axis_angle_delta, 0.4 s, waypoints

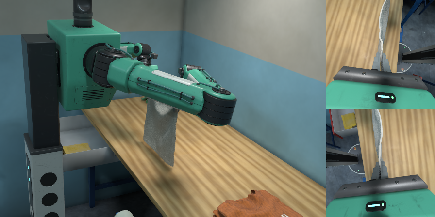R 419 -138 1100, 0 46 -89, 100 0 0, 3. L 421 123 1099, 0 -58 -81, -100 1 0, 5. Base. Camera -349 -1418 1696, 45 81 -37, 89 -46 6

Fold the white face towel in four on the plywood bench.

right position: 0.0 0.0 0.1; rotation: 0.39 -0.03 -0.92 0.2; gripper: 0.0
left position: 0.0 0.0 0.0; gripper: 0.7
base: 0.0 0.0 0.0
